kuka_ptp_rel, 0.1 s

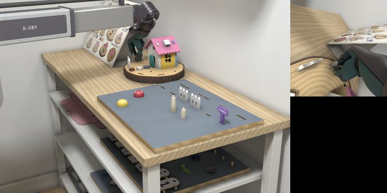R joints -11 88 234 35 -83 -95, 740 233 49, 12 -3 -99, -17 98 -5, 4, tips 14 36 121, 24 56 121, 6 55 122, -8 29 64, -18 31 56. Torso joints 583. Base. Camera 16 -1266 505, 42 83 -36, 89 -46 -3

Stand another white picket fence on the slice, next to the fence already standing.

PTP_REL {A1 0.03, A2 0.71, A3 -2.0, A4 -0.04, A5 -0.60, A6 0.38}
GRIP(12.4)
SET_thumb({thumb_x 0.5, thumb_y -3.7, thumb_z -0.1})
SET_index({index_x 0.0, index_y 3.8, index_z 0.6})
SET_middle({middle_x 0.0, middle_y 4.9, middle_z 0.3})
SET_ring({ring_x -0.2, ring_y 0.0, ring_z 1.5})
SET_little({little_x 0.1, little_y -0.5, little_z 2.1})
